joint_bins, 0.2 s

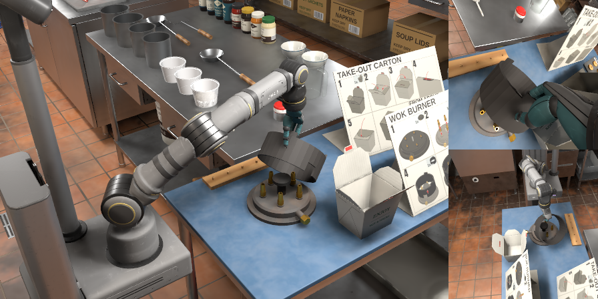R joints -148 -48 -119 57 -41 88 -2, 545 -15 1087, -49 -16 -86, 82 26 -52, 0, tips 10 34 104, 21 45 105, 6 47 106. Torso joints 575. Base. Camera -234 -1020 1906, 42 72 -55, 85 -53 -5

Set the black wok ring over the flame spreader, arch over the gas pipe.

131 128 128 135 128 122 131 0 128 128 128 128 128 128 128 128 128 128 128 128 128
